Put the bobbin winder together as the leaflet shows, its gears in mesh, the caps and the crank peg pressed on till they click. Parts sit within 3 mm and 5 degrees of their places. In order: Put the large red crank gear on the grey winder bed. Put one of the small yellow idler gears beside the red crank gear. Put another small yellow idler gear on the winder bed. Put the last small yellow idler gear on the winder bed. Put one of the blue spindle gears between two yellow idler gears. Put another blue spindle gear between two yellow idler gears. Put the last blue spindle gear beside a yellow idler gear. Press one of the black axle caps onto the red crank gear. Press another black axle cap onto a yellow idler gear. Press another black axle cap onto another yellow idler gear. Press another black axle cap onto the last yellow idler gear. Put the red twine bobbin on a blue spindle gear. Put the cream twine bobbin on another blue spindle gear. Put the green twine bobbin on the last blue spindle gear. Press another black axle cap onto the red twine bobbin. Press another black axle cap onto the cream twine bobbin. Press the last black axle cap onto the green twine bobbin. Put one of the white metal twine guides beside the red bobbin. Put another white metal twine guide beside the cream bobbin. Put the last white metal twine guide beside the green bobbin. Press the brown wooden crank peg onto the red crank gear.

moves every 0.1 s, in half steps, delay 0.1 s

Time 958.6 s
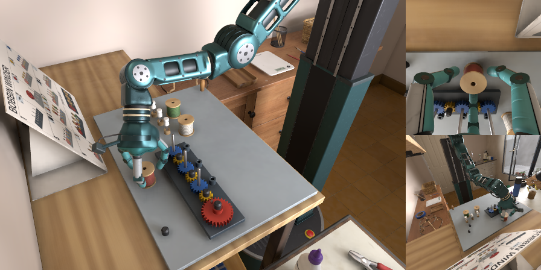C541 R464645379500600500500500600061t500461652i534519653m466519652e521585430

R502500501
hold
hold
Rt500502500i497498500m502499500
Rt500508500i493496500m507496500
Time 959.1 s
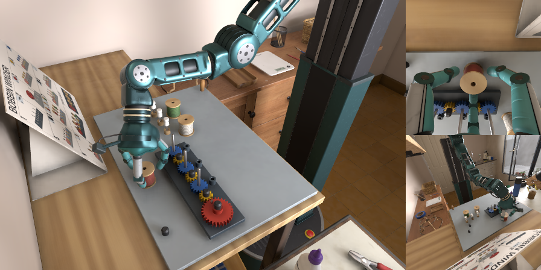C541 R464645379500600500500500600061t500461652i533519653m467519652e521585430

Rt500506500i496498500m504498500
Rt500504499i495497498m505497499
Rt500501500i498499500m501499500
Rt500504500i496498500m503498500
Rm503498501
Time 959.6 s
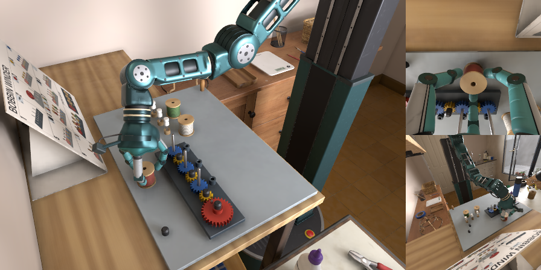C541 R464645379500600500500500600046t500468652i527515652m472516652e521585430

Rt500504500i497498500
Rt500501500m501499500
Rt500504499i494496498m505497498
Rt500507497i490494496m509495496
Rt500508497i489494496m510494496
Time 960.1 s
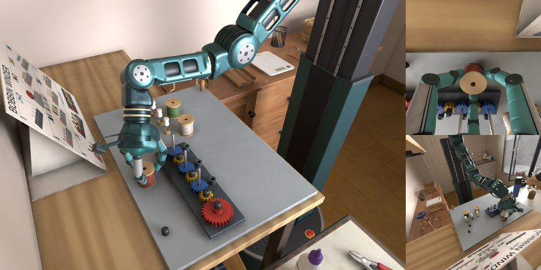C541 R464645379500600500500500600040t500472652i524514652m475514652e521585430

R501496498
R508474497
R520452494
R544440489500502500500
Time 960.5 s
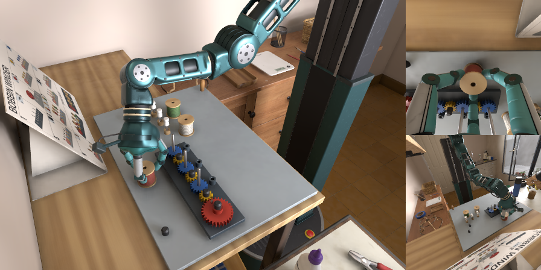C541 R465642379500600500500500600038t500473651i523513652m476514652e523586431

R564440485
R575442481
R577444480
R578448478
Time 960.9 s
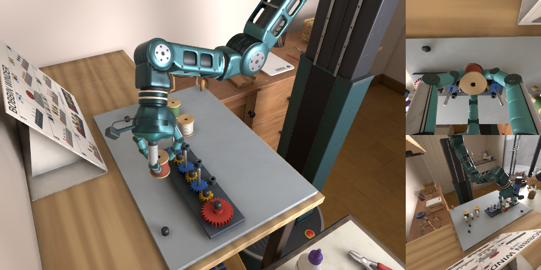C541 R479629375499600500501500600038t500473651i523513652m476514652e531592430

R578452478
R573462480
R565474483
R543492489
